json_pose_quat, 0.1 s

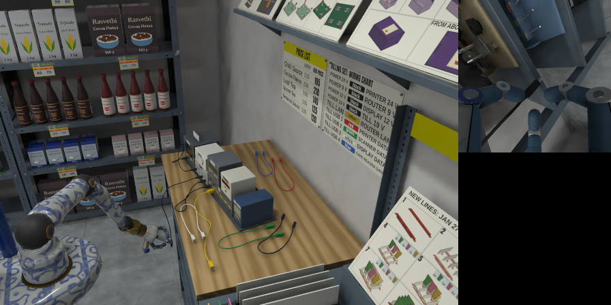R 557 329 541, 75 -8 -66, -23 90 -37, 29, tips 0 -23 132, 20 11 133, -20 11 132. Base. Camera 239 -1099 1790, 38 80 -46, 90 -43 -2
{"arm": {"position": [0.557, 0.329, 0.541], "rotation": [0.392, -0.187, 0.892, -0.126], "gripper": 0.029, "thumb": [0.000, -0.023, 0.132], "index": [0.020, 0.011, 0.133], "middle": [-0.020, 0.011, 0.132]}, "base": [0.000, 0.000, 0.000]}

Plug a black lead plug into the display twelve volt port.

{"arm": {"position": [0.566, 0.323, 0.541], "thumb": [0.000, -0.022, 0.132], "index": [0.019, 0.011, 0.133], "middle": [-0.019, 0.011, 0.132]}}
